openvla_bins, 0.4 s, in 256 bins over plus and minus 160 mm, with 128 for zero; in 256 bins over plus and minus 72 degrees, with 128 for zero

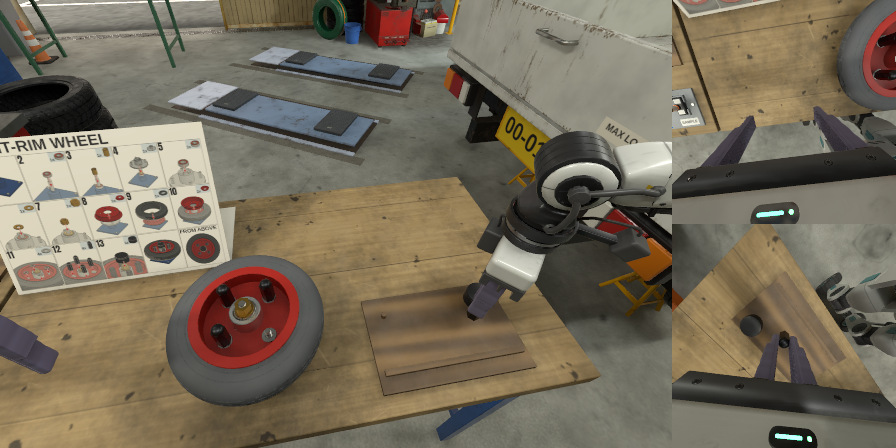R 233 127 480, 0 69 72, -61 58 -55, 18. L -398 166 341, 0 69 72, 98 -13 12, 104. Base. Camera 1363, 0 -69 -72

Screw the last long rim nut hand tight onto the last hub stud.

84 119 113 128 85 83 17 128 128 128 128 128 128 208 128 128 128
